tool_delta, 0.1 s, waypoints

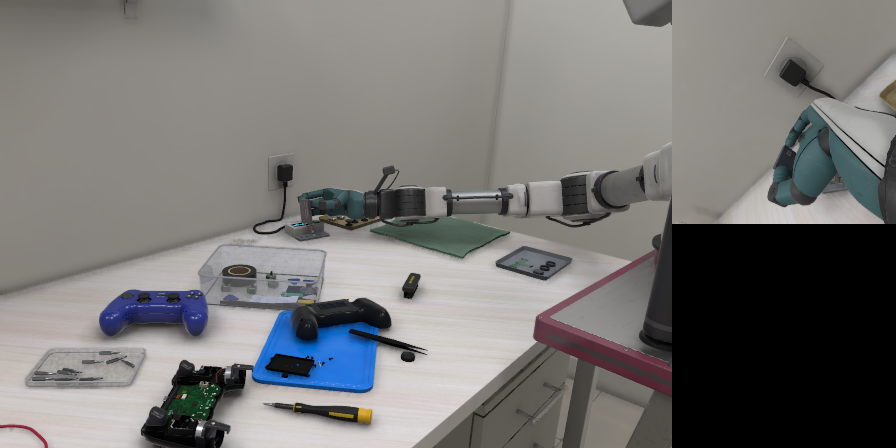R -57 342 1231, -81 1 -59, -59 10 80, 18, tips 17 24 107, 17 69 108, 6 45 63, -10 43 56. Camera 427, 1 30 95, 100 -4 0

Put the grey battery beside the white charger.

R495500502500500499486t500505497i501493497m500499500r500500500
